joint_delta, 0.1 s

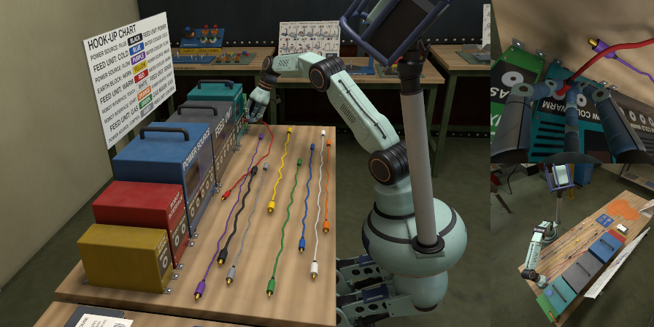R joints 49 35 59 35 70 -148, 517 -417 80, 41 13 -90, -2 99 14, 7, tips 0 -24 145, 6 1 147, -4 1 146. Torso joints 82. Base. Camera 200 1225 719, 19 -87 -46, -98 -18 -5

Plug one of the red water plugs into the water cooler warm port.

R493513475497505512526t500527486i464481466m534482466 B500500500
